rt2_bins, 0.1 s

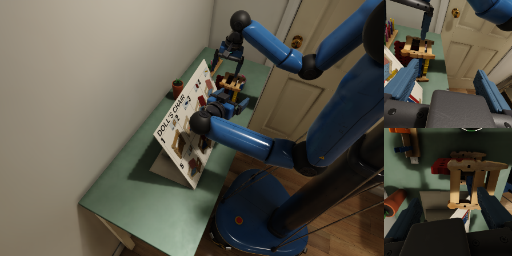R 495 -84 181, 7 3 -100, -92 -39 -8, 94. L 364 74 217, 0 -98 -22, -99 -3 12, 94. Base. Camera 151 667 784, 34 -52 -79, -79 -61 6

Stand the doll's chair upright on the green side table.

0 140 127 127 127 136 150 0 128 128 128 128 128 128 0 128 128 128
